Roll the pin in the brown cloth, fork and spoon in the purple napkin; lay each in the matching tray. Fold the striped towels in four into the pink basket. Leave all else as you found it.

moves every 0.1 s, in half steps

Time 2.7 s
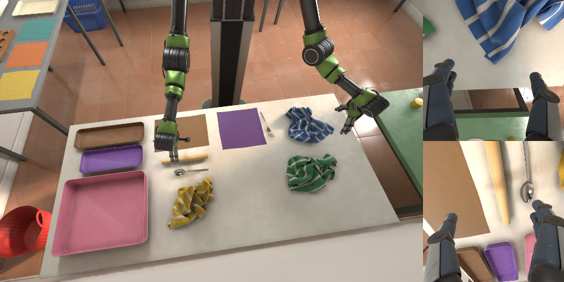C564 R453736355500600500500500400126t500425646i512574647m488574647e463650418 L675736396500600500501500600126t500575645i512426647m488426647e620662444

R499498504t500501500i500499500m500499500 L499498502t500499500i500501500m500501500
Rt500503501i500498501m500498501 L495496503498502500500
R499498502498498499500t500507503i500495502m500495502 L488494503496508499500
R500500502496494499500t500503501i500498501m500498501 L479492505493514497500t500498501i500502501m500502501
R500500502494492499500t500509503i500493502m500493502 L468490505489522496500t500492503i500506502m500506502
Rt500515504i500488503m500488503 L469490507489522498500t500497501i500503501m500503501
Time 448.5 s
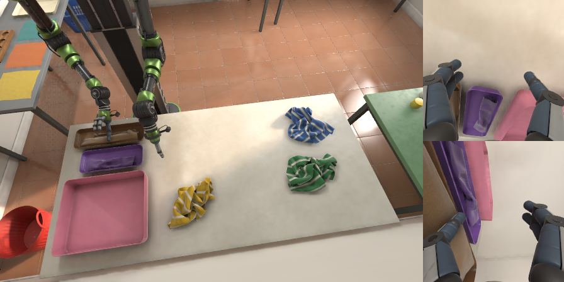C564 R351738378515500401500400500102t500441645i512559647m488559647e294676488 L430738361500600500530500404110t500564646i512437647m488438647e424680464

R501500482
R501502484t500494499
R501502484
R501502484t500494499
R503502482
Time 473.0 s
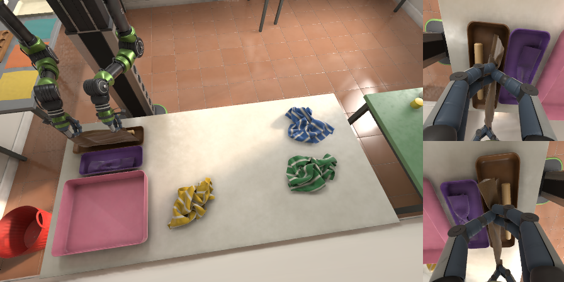C564 R328722371500600500486500599000t500495642i512506644m488506644e281682461 L378722378500600500514500401000t500505642i512495645m488494645e392682479

hold
R500494502 L500494502
R500488502 L500488502
R500480502 L500478502
R500474502 L500472502
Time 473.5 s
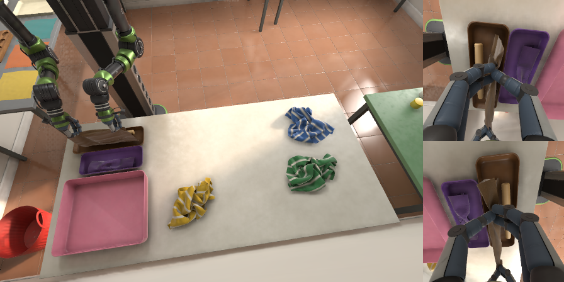C564 R328720371500600500486500599000t500495642i512506644m488506644e281682461 L378720378500600500514500401000t500505642i512495645m488494645e392682479

R498468502 L500466500
R498464502 L500464500
R500462502 L498462502
R500462502 L498462502
R500464502 L498464502
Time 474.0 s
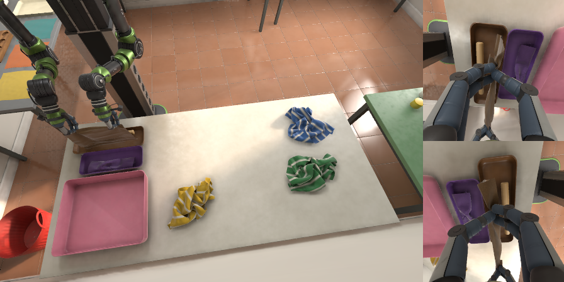C564 R328713371500600500486500599000t500495642i512506644m488506644e282682460 L378713378500600499514499401000t500505642i512495645m488494645e392682477

R500466502 L500466502
R500472502 L500472502
R500480502 L500478502
R500488502
hold
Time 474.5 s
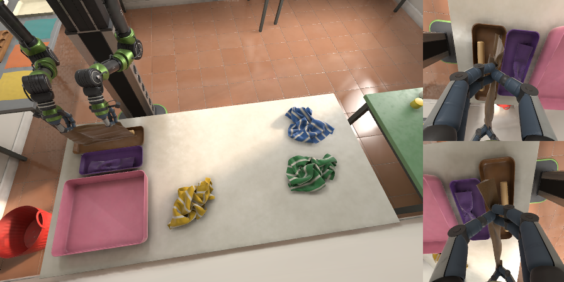C564 R328708371500600500486500599000t500495642i512506644m488506644e283682458 L378708378500600499514499401000t500505642i512495645m488494645e392682475

hold
hold
hold
hold
hold
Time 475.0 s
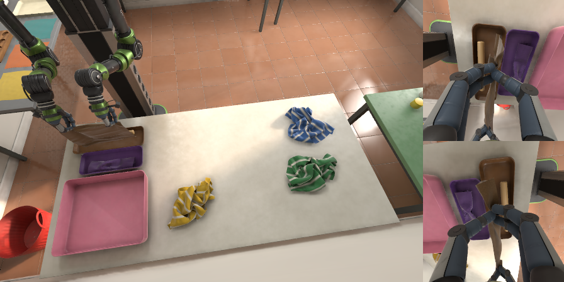C564 R328708371500600500486500599000t500495642i512506644m488506644e283682458 L378707378500600500514500401000t500505642i512495645m488494645e392682475

R498498502
hold
hold
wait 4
R500502502 L498502504
R498506502 L496506504
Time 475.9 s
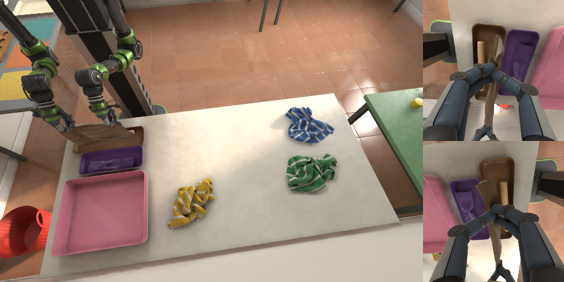C564 R328708371500600500486500599000t500495642i512506644m488506644e283682458 L378708378500600500514500401000t500505642i512495645m488494645e392682475

R494512503 L495512509
R492518505 L493518511
R491522507 L491522513
R491524509 L491526515502500502500
R493524511 L491526517
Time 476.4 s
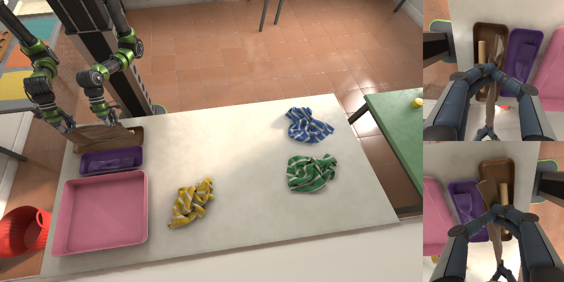C564 R326712372500600500486500599000t500495642i512506644m488506644e282682460 L376711380500600500514500401000t500505642i512495645m488494645e392682478

R493524513 L491526517
R495524512500500502500 L493524517
R495524514 L493524517
R495526514 L496526518
R495526516500500500500 L496526518
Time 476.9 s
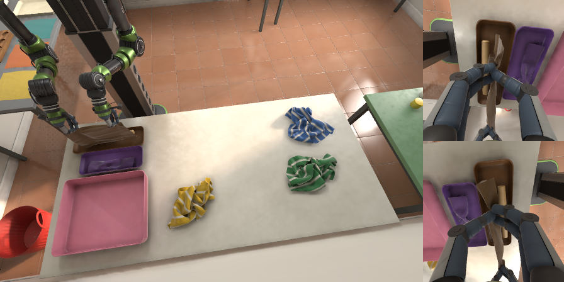C564 R325717374499600500486500599000t500495642i512506644m488506644e280682464 L375717383499600501514501401000t500505642i512495645m488494645e393681482

R496522518 L498522520
R496518522 L496518522
R496512524 L496512524
R496508526 L496506526
R498504524 L496502524
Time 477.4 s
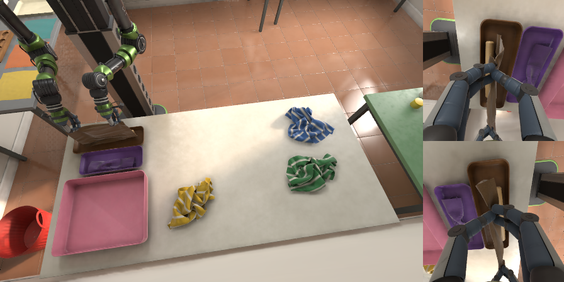C564 R324721378499600500486500599000t500495642i512506644m488506644e277681468 L374721388499600501514501401000t500505642i512495645m488494645e395681487

R498500520 L498502520
L497500512
hold
hold
hold
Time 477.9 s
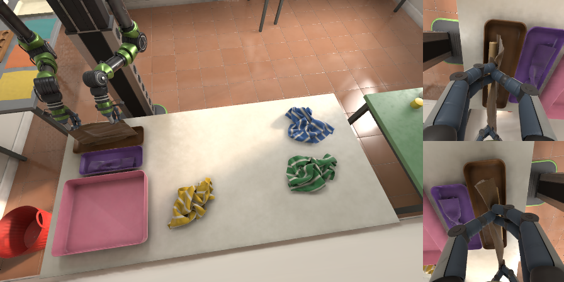C564 R324721381499600500486500599000t500495642i512506644m488506644e276681469 L374721390499600501514501401000t500505642i512495645m488494645e396681489

hold
hold
hold
hold
hold
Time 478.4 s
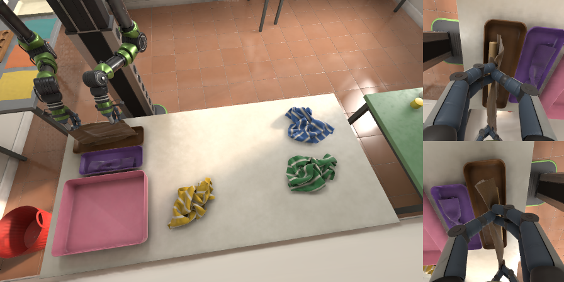C564 R324721381499600500486500599000t500495642i512506644m488506644e276681469 L374721390499600501514501401000t500505642i512495645m488494645e396681489

R500500502
hold
hold
hold
hold
R499500508 L499500508498500498500
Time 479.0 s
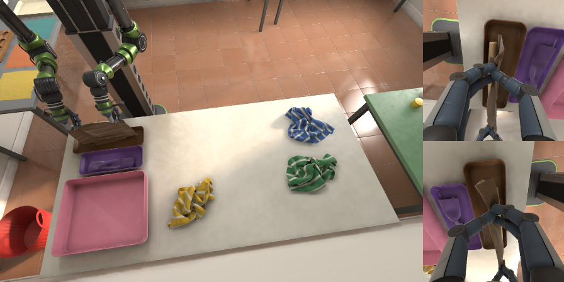C564 R324721381499600500486500599000t500495642i512506644m488506644e276681469 L374721390499600501514501401000t500505642i512495645m488494645e396681489

R497502516496500498500 L499502516496502498500
R496504526494500499500 L496504526492502499500
R495508535492500499500 L495506535490500499500
R494510541490500497500 L494510541490500499500
R494514543490500497500 L494514543490500497500
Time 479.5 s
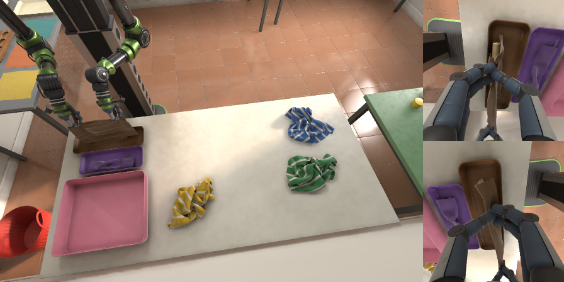C564 R323723386501600495486505599000t500495642i512506644m488506644e272680475 L373723396500600495514495401000t500505642i512495645m488494645e399679496

R494516545490500497500 L494516543490500497500
R494518543492500499500 L494518545490500499500
R494520543492500499500 L496520543492500499500
R496522541492500499500 L496522543492500499500
R494524541492500499500 L495524539492500499500
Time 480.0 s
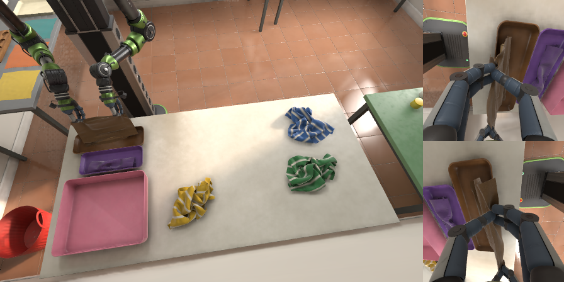C564 R322726394502599489486511598000t500495642i512506644m488506644e263677482 L372726404502599489514489402000t500505642i512495645m488494645e406676505

R493526539492500499500 L493526539492500499500
R493528539492500499500 L493528537492500499500
R495530537492500499500 L495530537492500499500
R495532535490500499500 L495532535492500499500
R495534533492500499500 L497534532492500499500
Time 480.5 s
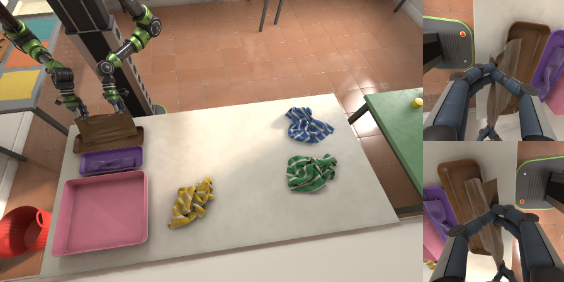C564 R321733403502598482486518597000t500495642i512506644m488506644e253673485 L371733412503598482514482403000t500505642i512495645m488494645e414672509

R497534530492500499500 L495534529490502499500
R497536528492500499500 L497536528490502499500
R496536524490500499500 L496536524490500501500
R496536520492500497500 L498536522492500501500
R497530516494500499500 L497530516494500501500
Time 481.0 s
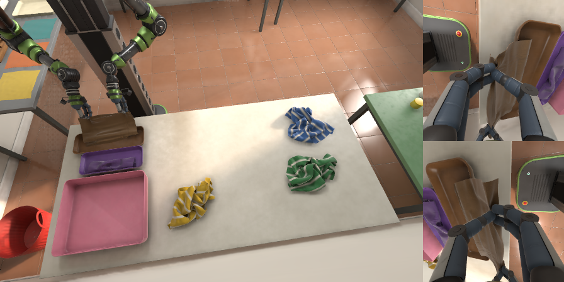C564 R320741408504597476486524596000t500495642i512506644m488506644e246671484 L370741417503597475513475404000t500505642i512495645m488494645e422670509

R499522512496500498500 L497522512496500498500
L499514506
R500506504498500500500
R500502502
hold
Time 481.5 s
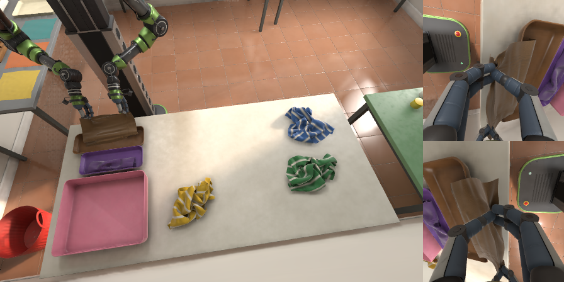C564 R320743409504597474486526596000t500495642i512506644m488506644e244671482 L370743418504597474513474404000t500505642i512495645m488494645e424670507

hold
hold
hold
R500500500
hold
R498502498
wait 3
R500504504 L498504502498500500500
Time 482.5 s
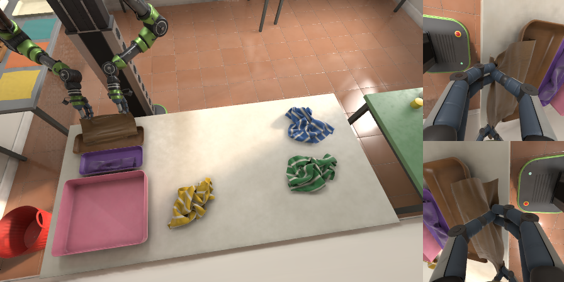C564 R320743409504597474486526596000t500495642i512506644m488506644e245671482 L370743418504597474513474404000t500505642i512495645m488494645e424670507

R499508508498500500500 L498510504
R499516512 L499520506498500500500
R497524516496500498500 L499526506498500500500
R497530516 L499532506
R498534518 L498534504498500500500
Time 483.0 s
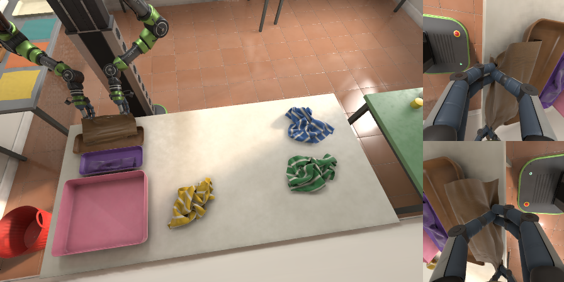C564 R320748411504596472487528595000t500495642i512506644m488506644e243671480 L370748419504596473513472405000t500505642i512495645m488494645e425670506

R499534514 L498534502
R499534514 L500534502
R499528510 L500528502
R499522506 L500522502
L500512500
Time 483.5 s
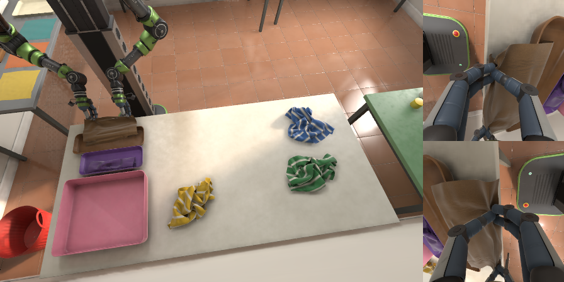C564 R320754414504596472487528595000t500495642i512506644m488506644e242671477 L370754419504596472513472405000t500505642i512495645m488494645e424671504

hold
hold
R500500502
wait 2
R500500504
R499502506 L500500500
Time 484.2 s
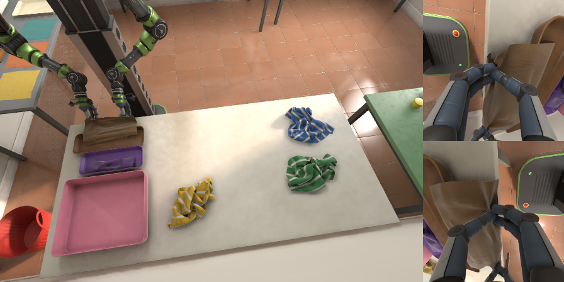C564 R320754414504596472487528595000t500495642i512506644m488506644e242671477 L370754419504596472513472405000t500505642i512495645m488494645e424671504

R499504508500500502500 L500502500502500500500
R499504508502500502500 L500504498
R500506498504500502500 L501506492504500500500
R503506488506500501500 L503506488504500502500
R504508478506500501500 L503508486506500501500
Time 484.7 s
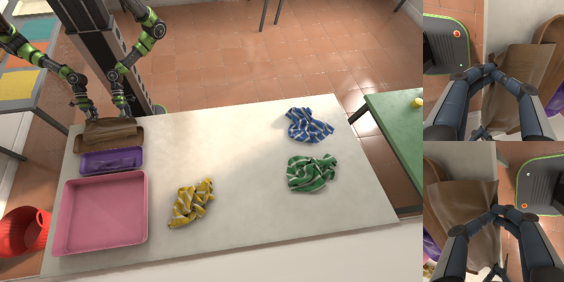C564 R320756414503597475486525596000t500495642i512506644m488506644e243671477 L370755418503597475514474404000t500505642i512495645m488494645e422672505

R504506476506500501500 L503508486
R504506474 L503506484506500499500
R504506474504500500500 L502506482
R504508474504500500500 L502506482506500501500
R502508476506500499500 L503506484
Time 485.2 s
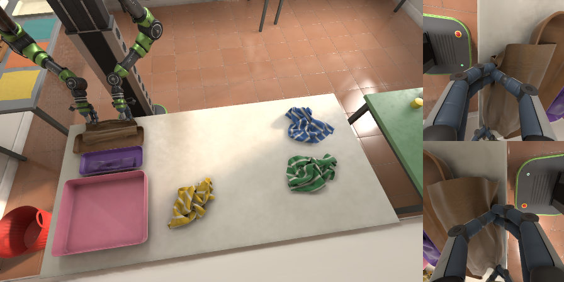C564 R320757409503598478486522597000t500495642i512506644m488506644e249673481 L370757415503597478513478403000t500505642i512495645m488494645e416673505

R502506480 L503506488504500502500
R503502486 L501504492
R501500492502500502500 L500502496502500500500
L500500498
hold
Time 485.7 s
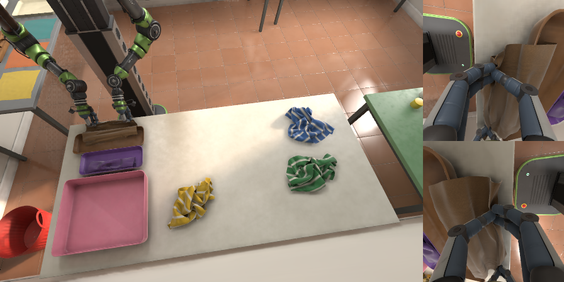C564 R321758406502598481486520597000t500495642i512506644m488506644e253674482 L371758413503598480514480403000t500505642i512495645m488494645e414674505

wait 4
Rt500507497
Rt500504499i500497499m500497499 Lt500495498i500504498m500505498
Rt500495502i500504501m500504501 Lt500504501i500497500m500498500
R500500502500500498500t500490503i500508502m500508502 Lt500510503i500491501m500492501
Rt500488503i500510502m500509502 L500498500t500510503i500492501
R500498500t500489502i500510502m500509502 Lt500512502i500489501m500489501
R500496500t500494501i500506501 L500496500t500506501i500495501m500494501
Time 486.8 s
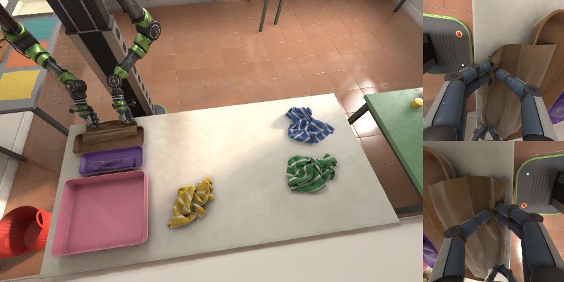C564 R321758406503598481486520597013t500484645i512515646m488515646e253674482 L371758413503598480514480403011t500515645i512486646m488487646e414674505

R500494500t500494500i500506500m500506500 L500494502t500507500i500493500m500492500
R500490500t500496500i500504500 L500488500502498500500i500496500m500496500
R502478500502500500500t500494500i500506500m500506500 L500476500504498502500t500506500i500493500m500493500
R502464498506500501500 L498464496506500501500t500504500i500496500m500496500
R504454496510500501500t500494500i500506500m500506500 L499454494510500501500t500506500i500494500m500494500
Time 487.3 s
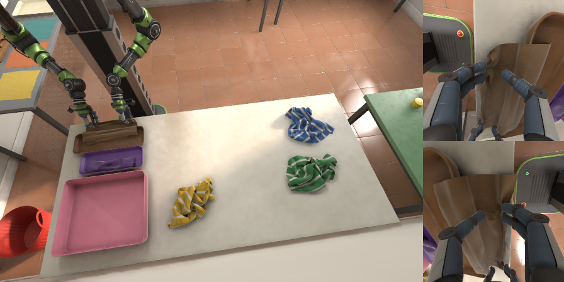C564 R321754405503598482486519597029t500476645i512522646m488522647e253674483 L371754413502598482514482403028t500523645i512478647m488478646e413674506

R505452493512500503500t500496500 L499452492512500501500t500504500
R507460489514500503500t500495500i500506500m500506500 L499460490514500503500t500506500i500494500m500494500
R509470485516500503500 L499472486516500503500t500504500
R512480475520500502500t500495500i500505500m500505500 L498482476520500502500t500505500i500494500m500494500
R517488462524500504500t500496500m500504500 L499488462524500504500i500496500m500496500
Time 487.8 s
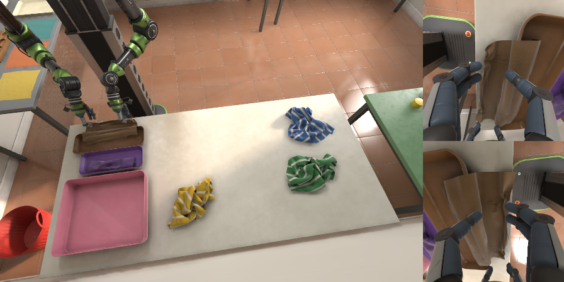C564 R322747403501600493486508599042t500470645i512529646m488529647e258676483 L370747410501600493515493401042t500530645i512471647m488471646e408675505

R523492448529500505500t500495500i500504500m500505500 L499492446529500505500t500505500i500495500m500495500
R528494433533500505500t500496500i500504500 L500494434533500505500
R531494423537500505500t500496500i500504500m500504500 L501496426537500505500t500504500i500496500m500496500
R531496419537500505500t500497500i500504500m500503500 L501496422537500505500t500503500i500497500m500497500
R528496429531500505500 L500496432531500505500
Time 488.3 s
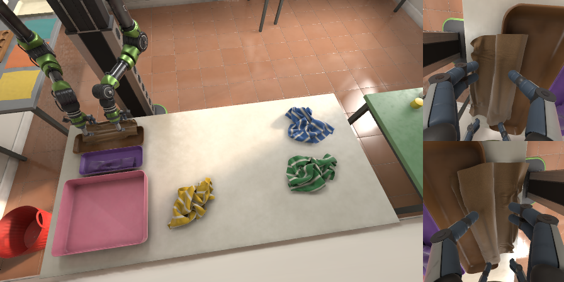C564 R328746390498599516486483598053t500464645i512534646m488534647e276681468 L370746397498599517515517403053t500535645i512466647m488466646e395681487

R521496446524500504500 L499496448524500504500
R513496469m500501500 L499496472t500501500i500499500m500499500
hold
hold
L500498502500500500500
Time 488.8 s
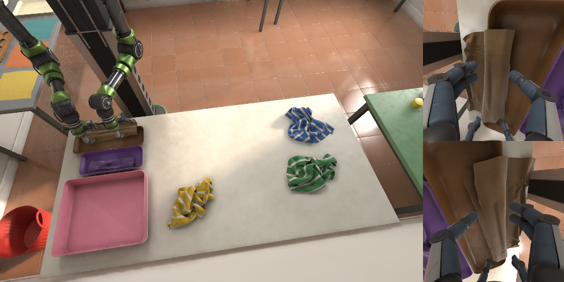C564 R331745383496596527487473595055t500463645i512536646m488536646e284682457 L370745391496596527514528405055t500537645i512465646m488465646e392682476

hold
hold
R500504498498500500500i500499500 L500504498498500500500
R500508498496500498500i500500501 L500508498496502498500
R500514498494500499500t500504500i500497500m500497500 L500514498492502499500t500496500i500503500m500503500
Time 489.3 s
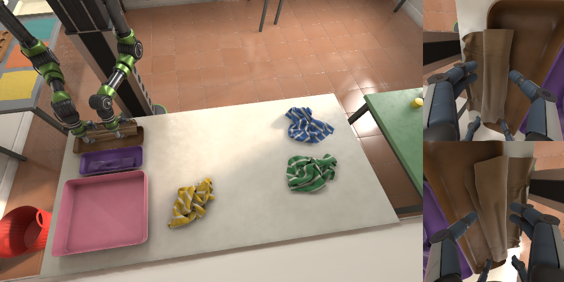C564 R331746382496596526487473595055t500463645i512536647m488536646e284682457 L370746390496596527514527405055t500537645i512464646m488464646e392682475

R500518498490500499500t500502500 L500518496490502499500t500497500
R500522496490500499500t500505499i500496499m500496499 L500522496490500499500t500495500i500503500m500503500
R501524494490498499500t500501500i500499500m500499500 L499524494490500499500t500499500i500501500m500500501
R502526496 L500526496m500500501
R500526498t500499501 L500526498t500501500m500500501
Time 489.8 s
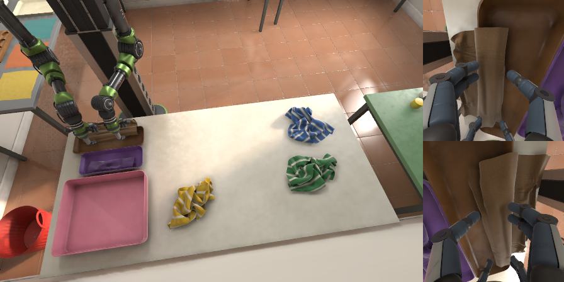C564 R331751381497598520486479597049t500467645i512533646m488533646e283682458 L370751389497598520513521403049t500533645i512467647m488466647e392682477

R500526500 L500526502t500501500m500501500
R500524500 L500524502
R500520502 L500520502m500500499
R500514502 L500514500
R498508502 L498514502m500501500
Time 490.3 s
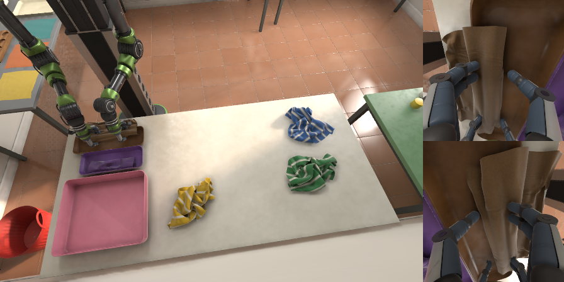C564 R331756381497598520486480597050t500466646i512533647m488533646e284682458 L370755388497598520513521403051t500534645i512467646m488465646e392682476

Lm500502501
Lm500503501
R500500500
Lm500504502
Lm500505502
hold
Rt500502499i500499500 L501510506t500498500i500502500m500506501
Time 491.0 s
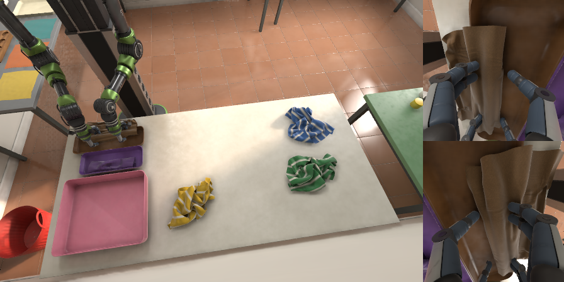C564 R331756381497598520486480597050t500466646i512533647m488533646e284682458 L370755388496598521513522403051t500534645i512467646m488465646e392682475

R498500502506502499500t500505499i500496500m500497500 L501512506502498498500t500496500i500503500m500503501
R498500502510502501500t500504500m500496500 L499514508506498499500t500491498i500507499m500507500
R500502502512500501500t500506499i500496499m500495499 L499516508508498499500t500484496i500512498m500512499
R500502502514500503500t500513497i500490498m500489498 L499518508510500499500t500485496i500512498m500514499
R500502502514500503500t500521493i500484496m500483496 L499518508510500499500t500485495i500513497m500517498
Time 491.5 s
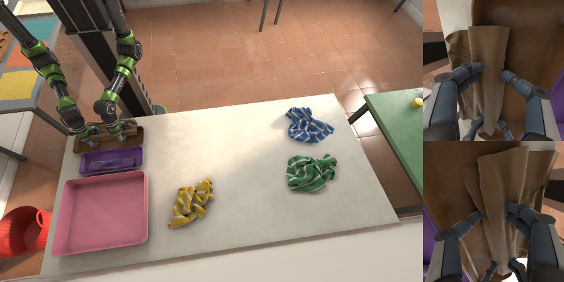C564 R331757382497596526486474596037t500474644i512528646m488528646e285681455 L370756389496596527513527405030t500520642i512477645m488467645e391682473

R500500502514500503500t500519493i500484496m500484496 L499518508510498499500t500489496i500511497m500518498
R498502502510500501500t500514496i500488497m500486497 L501518508t500494499i500508499m500515499
Rt500506499i500493499m500492499 L501518508t500500502i500504500m500509501
Rt500500502i500498501m500497500 L501516510502500500500t500504503i500503501m500499501
Rt500497502i500500501m500498500 Lm500500501
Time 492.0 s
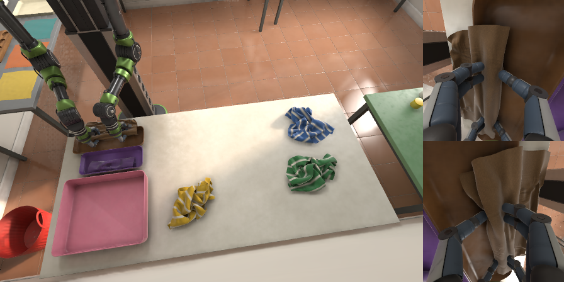C564 R331756382496595532487468594025t500481643i512523645m488525646e287681452 L370756389496595531514532406024t500517642i512476645m488476645e390681470

R498504504 L501514508
Rt500501500i500497499m500495499
Rt500503499i500496499
Rt500505499i500495499m500494499 Lt500499500i500505500
Rt500506499 Lt500498500i500506500m500503500
